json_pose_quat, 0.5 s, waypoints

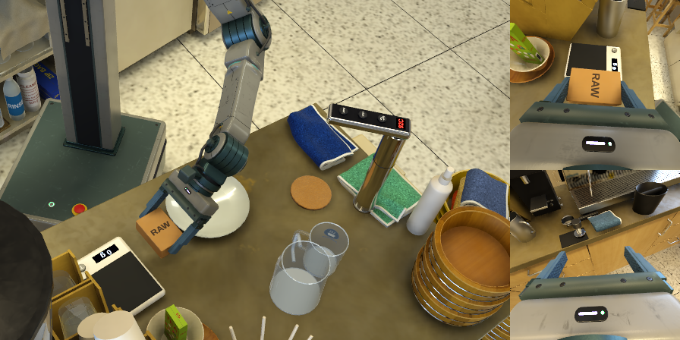R 700 -251 168, 77 39 -50, 44 -90 -2, 110. L 587 395 96, 57 -49 -66, -65 -76 0, 89. Camera 1280 550 1214, -63 1 -78, -15 98 13
{"right": {"position": [0.700, -0.251, 0.168], "rotation": [0.122, -0.844, -0.191, -0.485], "gripper": 0.110}, "left": {"position": [0.587, 0.395, 0.096], "rotation": [0.143, 0.854, -0.314, 0.389], "gripper": 0.089}}

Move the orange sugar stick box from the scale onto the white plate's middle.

{"right": {"position": [0.700, -0.251, 0.169], "rotation": [0.122, -0.844, -0.191, -0.486]}, "left": {"position": [0.470, 0.455, 0.069], "rotation": [0.125, 0.868, -0.275, 0.394], "gripper": 0.088}}
